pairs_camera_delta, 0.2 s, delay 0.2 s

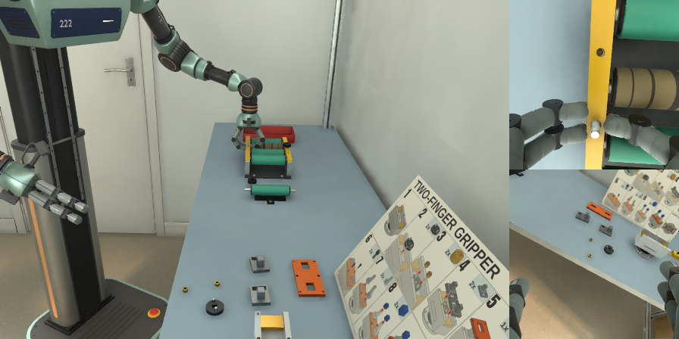R -347 79 787, 81 51 30, 36 -2 -93, 126, tips 0 -75 146, 12 74 147, -12 74 147. L -28 -77 1521, -6 91 41, 100 5 4, 12, tips 0 16 129, 12 -12 130, -12 -12 130. Base. Camera 1406, 3 -91 -41

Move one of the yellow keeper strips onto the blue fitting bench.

R: position x=+0 y=+0 z=+0 | L: position x=+0 y=-26 z=-12 rotation rx=+0.0 ry=+0.0 rz=+0.0 grip=-12 thumb thumb_x=+0 thumb_y=-8 thumb_z=-4 index index_x=+0 index_y=+7 index_z=-3 middle middle_x=+0 middle_y=+7 middle_z=-3 | base forward=+0 left=+0 turn_left=+0.0
